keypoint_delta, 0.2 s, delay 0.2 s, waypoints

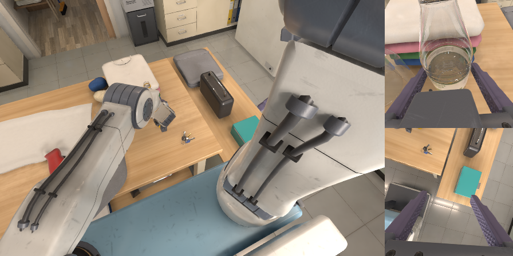R 210 374 342, -15 94 32, 79 -8 61, 80. L -195 724 615, -38 58 72, 88 0 47, 80. Camera 1661, 0 83 55, 100 0 0

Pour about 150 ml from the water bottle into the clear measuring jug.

R500500500 L495503511500500499499499500
